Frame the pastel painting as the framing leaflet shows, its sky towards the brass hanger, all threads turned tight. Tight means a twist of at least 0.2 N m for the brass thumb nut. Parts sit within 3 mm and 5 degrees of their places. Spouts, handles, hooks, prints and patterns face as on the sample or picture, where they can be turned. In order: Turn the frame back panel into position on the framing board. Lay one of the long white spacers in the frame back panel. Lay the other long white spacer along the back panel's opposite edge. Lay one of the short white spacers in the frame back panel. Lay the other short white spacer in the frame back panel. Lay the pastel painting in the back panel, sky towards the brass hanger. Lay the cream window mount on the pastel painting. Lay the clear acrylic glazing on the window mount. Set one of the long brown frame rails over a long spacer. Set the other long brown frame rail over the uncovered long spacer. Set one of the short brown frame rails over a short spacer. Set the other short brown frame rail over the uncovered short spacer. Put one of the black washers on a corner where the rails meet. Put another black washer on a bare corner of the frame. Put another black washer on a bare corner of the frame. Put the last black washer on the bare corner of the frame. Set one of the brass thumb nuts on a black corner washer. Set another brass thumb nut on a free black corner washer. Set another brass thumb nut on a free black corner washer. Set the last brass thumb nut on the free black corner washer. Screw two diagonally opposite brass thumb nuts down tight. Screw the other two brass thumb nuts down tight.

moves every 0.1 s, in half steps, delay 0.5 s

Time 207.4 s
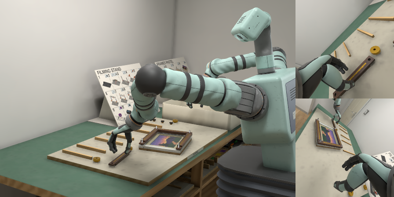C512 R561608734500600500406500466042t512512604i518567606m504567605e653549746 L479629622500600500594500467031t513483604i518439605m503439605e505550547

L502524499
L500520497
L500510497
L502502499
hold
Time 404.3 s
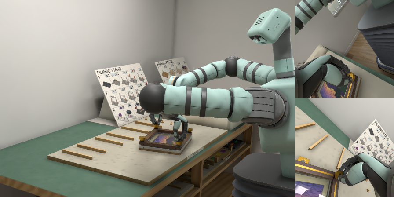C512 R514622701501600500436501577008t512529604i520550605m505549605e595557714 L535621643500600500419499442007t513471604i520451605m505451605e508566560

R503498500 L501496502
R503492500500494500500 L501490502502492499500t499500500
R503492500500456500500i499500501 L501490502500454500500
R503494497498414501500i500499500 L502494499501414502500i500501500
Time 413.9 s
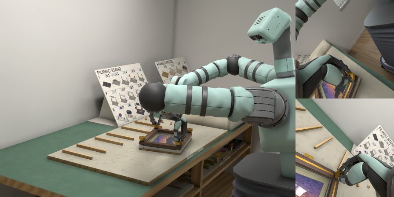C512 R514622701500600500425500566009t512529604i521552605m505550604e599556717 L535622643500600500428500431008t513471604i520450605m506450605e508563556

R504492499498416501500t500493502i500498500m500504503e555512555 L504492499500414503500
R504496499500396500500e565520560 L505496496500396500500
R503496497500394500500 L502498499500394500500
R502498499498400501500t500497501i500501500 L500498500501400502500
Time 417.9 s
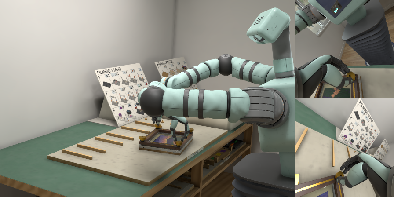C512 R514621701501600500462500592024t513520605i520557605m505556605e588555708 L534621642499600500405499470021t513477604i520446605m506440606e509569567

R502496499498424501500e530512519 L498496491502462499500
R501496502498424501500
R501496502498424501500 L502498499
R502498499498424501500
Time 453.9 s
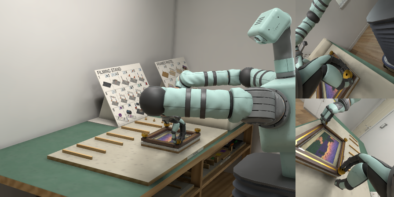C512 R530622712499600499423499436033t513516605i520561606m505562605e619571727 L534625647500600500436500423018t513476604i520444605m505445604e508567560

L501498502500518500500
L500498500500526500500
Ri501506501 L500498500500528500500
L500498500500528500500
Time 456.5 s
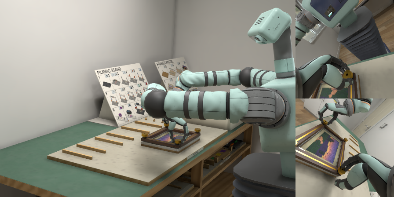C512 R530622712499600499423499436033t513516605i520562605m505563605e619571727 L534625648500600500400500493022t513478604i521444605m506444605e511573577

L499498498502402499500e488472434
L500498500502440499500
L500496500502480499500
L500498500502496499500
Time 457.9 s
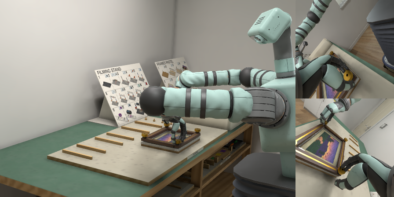C512 R530622712499600499423499436033t513516605i520562605m505562605e619571727 L534625648500600500436500423032t513484604i520439605m506438605e508567560

Rm500502501 Lt500489500i500510500m500510500
Lt500495500i500501500m499501500
Lt501486496i499506498m499505498
Lt502475490i498511496m499510495
Ri500507500 Lt503468486i498515495m499514494
Lt504470487i498515495
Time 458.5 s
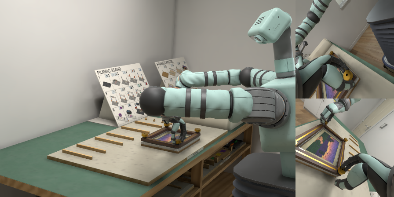C512 R530622712499600499423499436034t513516605i520562605m505563605e619571727 L534625647500600500436500423028t513482604i520441605m506440605e508568560

Lt504470487i498517495m500514495
Rm500502502 Lt504470486
hold
Lm499513494
Ri501507501 L500498500500506500500
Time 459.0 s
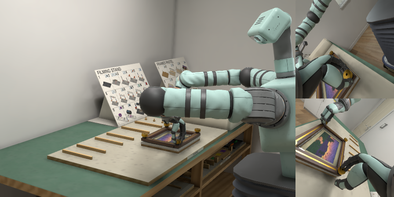C512 R530622712499600499423499436033t513516605i520562605m505562605e619571727 L534625647500600500436500424019t512476604i519444604m504445604e508568560

L500500500500516500500
L501500502498524501500
Ri501506501 L500498500498528501500
L500498500500528500500
L501500502500528500500
L501500502500528500500
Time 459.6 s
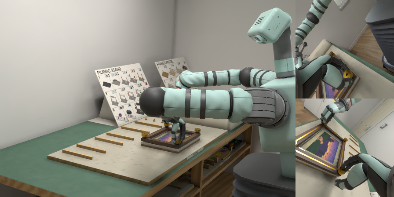C512 R530622712499600499423499436034t513516605i520563605m505562605e619571727 L534625647500600500433500426018t513476604i520444605m505445604e508568561

L500500500500528500500
Ri501505501 L502500499500526500500
L502500499500526500500
Rm501502502 L500500500500528500500
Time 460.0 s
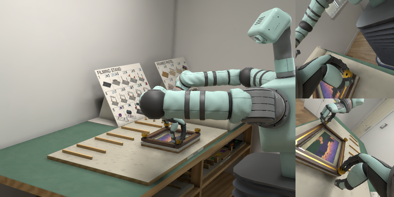C512 R530622712499600499423499436034t513516605i520563605m505562605e619571727 L533625647500600500419500441018t515476604i520444605m504446604e508570564

Ri501505501 L500500500498532501500
L502500499498534501500e507496533
Rm500503502 L502500499500536500500t500470486i498517494m501512495
Ri500504501 L500500500500530500500
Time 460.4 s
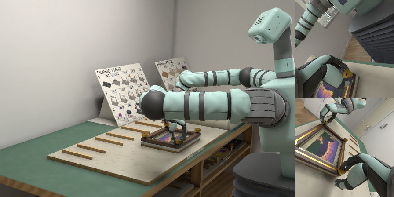C512 R530622712499600499423499436034t513516605i520563605m505562605e619571727 L534625647500600500409500459018t515476604i520444605m504446604e509572568

L500500500500516500500
hold
hold
Lt499477491i498513496m500509496
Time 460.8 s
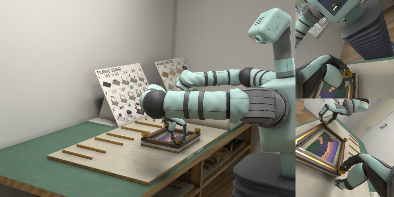C512 R530622712499600499423498436034t513516605i520563606m506562605e619571727 L534625647500600500402500482018t515475604i520444605m504446604e510573574

Ri501503500 L502498499t499492498i499504499m500503499
L500496497t500501500i500499500m500499500
Lt500501500i500498500
Rm500503501 Lt500501500i500498500m500498500
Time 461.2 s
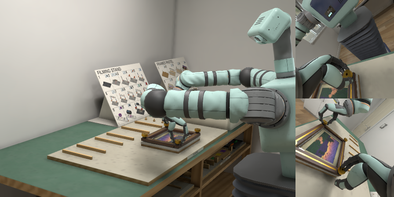C512 R530622712499600499423498436034t513516605i520563606m505562606e619571727 L534625648500600500400500493018t515475604i520444605m505446604e511573577

L500498500500492500500t500501500i500498500m500498500
L500500500498456501500t500505500i500495500m500495500
L499500498498416501500t499506500i500497500m500495500
Ri500502501 L499498498500398500500t498504500m500497501e483480422
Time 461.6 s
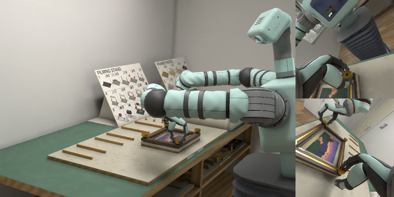C512 R530622712499600499423498436034t513516605i520563606m506562605e619571727 L534625647500600500400500493021t515478604i520443605m505444604e511572577

L499498498503402500500
L502498499504440499500t499500500
Ri500502500 L503496500503480497500
L500498500
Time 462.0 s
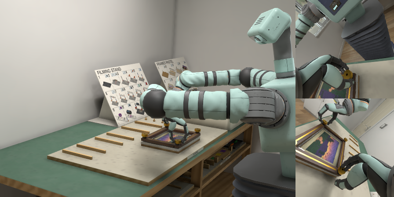C512 R530622712499600499423498436034t513516605i520563605m506562605e619571727 L534625648499600499405499470028t515481604i520439605m505441605e510572574

hold
Lt500497500i500503500m500503500
Ri500501501 Lt500492500i500508500m500505500
Lt499489500i500506500m500505500
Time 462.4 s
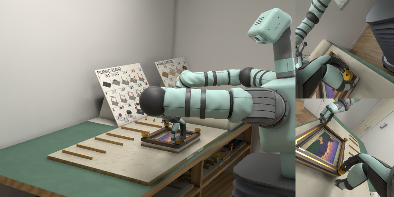C512 R530622712499600499423499436034t513516605i520563606m505562605e619571727 L534625647500600500436500424032t513484604i520439605m505439605e508567561

Lt499496500i500505500m500505500
Lt500502500i499500500m500506500
Lt501493498i499505499m500504499
Lt502479493i498511497m500509496
Ri501501500 Lt503469487i498516494m500513493
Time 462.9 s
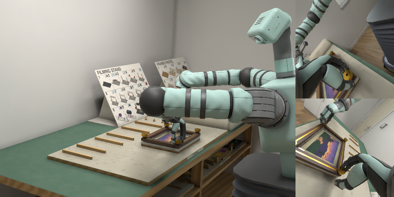C512 R530622712499600499423499436033t513516605i520563605m505562605e619571727 L534625647500600501436501423027t513481604i520441605m505441605e508567560

Lt502475491i498512496m500510495
Lt502475491i498513496m500511495
Lt502473490i498514496m499512495
Ri500501501m500504502 Lt502471488i498515495m499513494
Lt503470487i497516494m499514494
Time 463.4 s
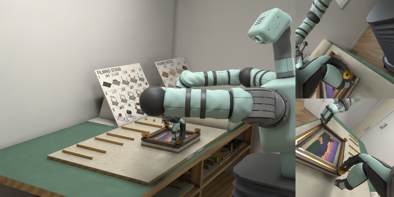C512 R530622712499600499423498436033t513516605i520563606m505562605e619571727 L534625647500600501436501423020t513477604i520445605m505445605e508568560

Ri500500501 L500498500500502500500t503467485i497518493m500515493
L500500500498512501500
L501500502498522501500i497518493
L500498500500526500500t503468485
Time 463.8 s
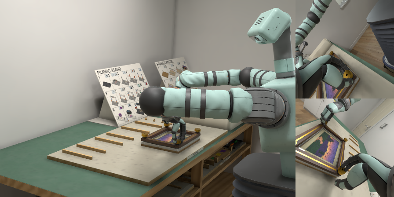C512 R530622712499600499423499436033t513516605i520563605m505562605e619571727 L534625647500600501436501423019t514477604i521445606m505445605e508568560

L500500500500528500500t503469486i496516494
Rm501505501 L500500500500528500500
Ri501500500 L500500500500528500500t502470487m499514494
L500500500500528500500
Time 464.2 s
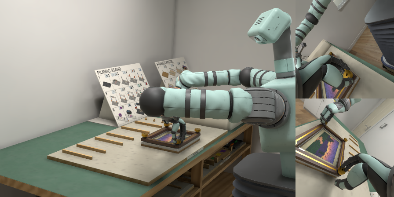C512 R530622712499600499423498436033t513516605i520562606m505562605e619571727 L534625647500600500431500427018t514476604i522446605m505445605e508568561

L500500500500528500500m499513494
L500500500500528500500m500513494
L500500500500528500500
Ri500499500m500504502 L500500500498532501500t501470487e506498532
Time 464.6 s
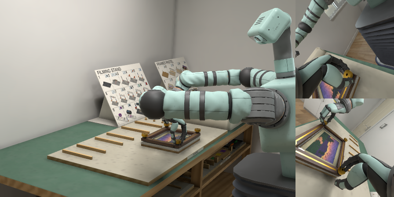C512 R530622712499600499423498436033t513516605i520562606m505562605e619571727 L534625647500600500418500443018t514476604i521445605m505446605e508571564

L500500500498534501500
L500500500500524500500
Rm500505502
hold
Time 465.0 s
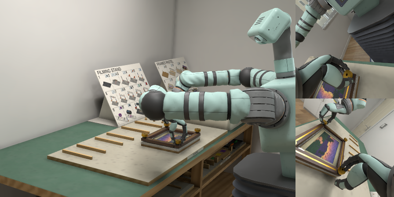C512 R530622712499600499423498436034t513516605i520563605m506562605e619571727 L534625647500600500408500462018t515476604i521445605m504446605e509572569

Ri500499500 Lt499470487
Lt499477491i498513496m500509496
Lt499492498i499504499m500503499
L499498498t500501500i500499500m500499500
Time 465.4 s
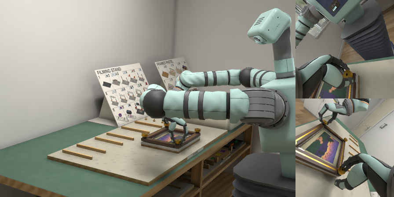C512 R530622712499600499423498436033t513516605i520563605m506562605e619571727 L534625648500600500402500481018t515476604i521445605m504446605e510572574

Rm500505502 L499496498t500501500i500499500m500499500
Lt500502500i500499500m500499500
Lt500502500i500498500m500498500
L500500500500494500500t500506500i500495500m500495500
L500500500500462500500t499505500i499495500m501494500
Ri500498500 L500498500500428500500t498503500i499497500m501496500
Rm499505502 L499498498500414500500m501499500e489478438
L502498499502418499500
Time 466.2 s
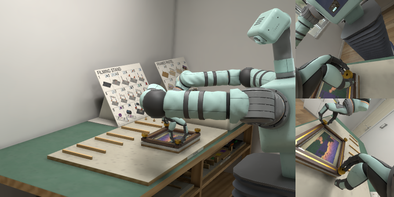C512 R530622712499600499423498436033t513516605i520563605m505562605e619571727 L534625647500600500402500481023t515479605i521442606m504443605e510572574

L502496499502450499500
Rm500506502
L501500502500498500500
L501500502
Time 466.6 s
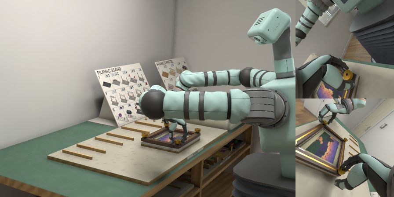C512 R530622712499600499423498436033t513516605i520562605m505562605e619571727 L534625647499600500415499447033t514484605i520438606m505438605e509572568

hold
Ri500498501 Lt500497500i500504500m500503500
Lt500491500i500507500m500508500
Lt500489500m500505500
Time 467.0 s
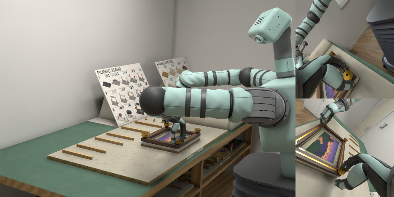C512 R530622712499600499423499436033t513516605i520562605m505562605e619571727 L534625647500600500436500423033t513484605i520438606m505438605e508567560

Ri500498500m500506502 Lt500495500i500507500m500505500
Lt500495499i500504499m500503499
Lt501482494i499510497m500509496
Lt503470487i498515494m499515493
Rm501506502 Lt504467484i497517493m499516492
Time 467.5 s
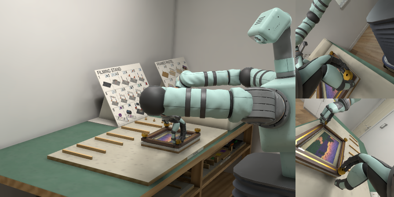C512 R530622712499600499423498436033t513516605i520562606m505562605e619571727 L534625647500600500436500423027t513481605i520441606m505441605e508567560

Lt503467484i497518493m499516493
hold
hold
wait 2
L498498501500512500500t502469486i497517494m501514494
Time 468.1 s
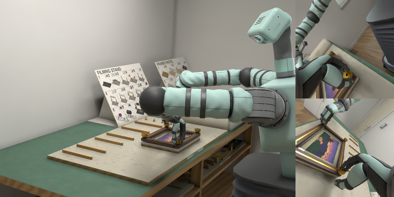C512 R530622712499600499423498436033t513516605i520562606m505562605e619571727 L534625647500600500436500424018t514476604i520445605m504446604e508567560

Ri500499499m501506501 L498498501500522500500
L501498502500526500500t501471487m501513495
L501500502500528500500t500472488i497517494
L500500500500528500500m501512495
L502498499500528500500t499473488i497516494
Ri500498501 L502500499498528501500t498474489m500511495
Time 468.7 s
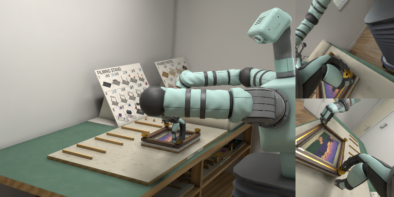C512 R530622712499600499423498436033t513516605i520562606m505562605e619571727 L534625647500600500431500428017t514476604i521445605m504446605e508568561

Rm500505503 L502500499498528501500i497515495
L502500499500528500500
L500500500500530500500t498472488i498516494
L500500500500534500500
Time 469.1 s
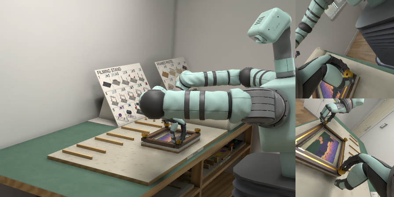C512 R530622712499600499423499436034t513516605i520563605m506563605e619571727 L534625648500600501418500443018t516476604i521445606m505446605e508570564

Ri499498500 L500500500500536500500t497470487i498518494m501512495e507498533
L500500497500524500500
Lt496469486i497518493m500513494
hold
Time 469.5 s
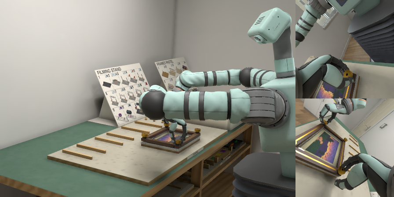C512 R530622712499600499423498436034t513516605i520562605m505563605e619571727 L534625648500600500408500461018t516476604i519444606m504447605e509572569

L500500497t495470487m500512495
Lt498477491i499514495m501509496
L500498500t499492498i500505499m501503499
Lt501500500i501500500m500499500
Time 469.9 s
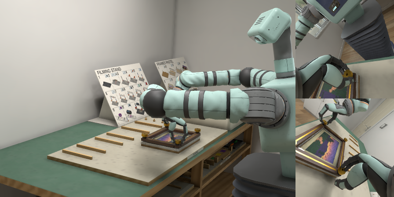C512 R530622712499600499423498436034t513516605i520562605m505563605e619571727 L534625648500600501402500481018t517476604i520445606m505447605e510572574

Rm501505502 L499496498t500501500i500499500m500499500
Lt499501500i500498500m500498500
Lt499502500i499498500m500498500
Ri500497500 L500500500498494501500t499506500i500495500m500495500
L500500500498462501500t497506500m501494500
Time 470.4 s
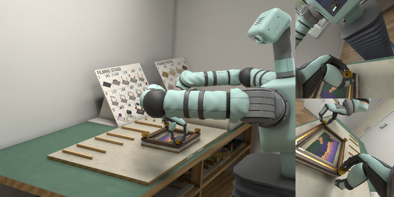C512 R530622712499600499423498436034t513516605i520562605m505562605e619571727 L534625648500600500402500481018t517477604i519444605m504447605e510572574

L502498499500428500500t497504500i501498500
L500498497502414499500t497501500m501498500
L499498498502418499500m501500500
L500496500502450499500e497476471
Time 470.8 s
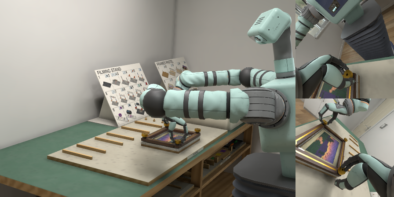C512 R530622712499600499423498436033t513516605i520562605m505562605e619571727 L534625647500600500402500481024t517479605i519441606m504444605e510572574

L501496502502484499500
hold
L501500502500500500500
hold
